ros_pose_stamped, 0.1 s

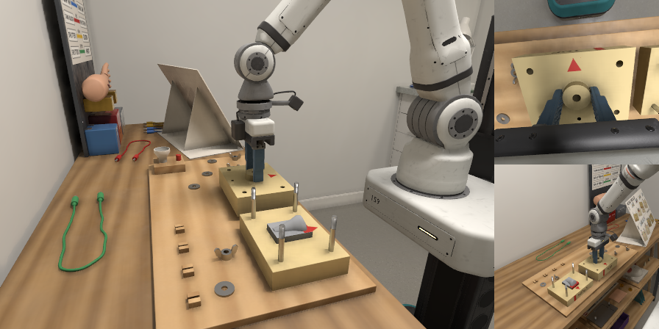R 478 -72 75, -1 0 -100, 2 100 0, 40. Camera 692 520 328, -30 -89 -35, -95 32 0
pose: {position: {x: 0.4777, y: -0.0716, z: 0.0751}, orientation: {x: -0.012, y: -1.000, z: -0.001, w: 0.004}}
gripper: {position: 0.0398}

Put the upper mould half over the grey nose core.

pose: {position: {x: 0.4779, y: -0.0710, z: 0.0805}, orientation: {x: -0.012, y: -1.000, z: -0.002, w: 0.003}}
gripper: {position: 0.0282}
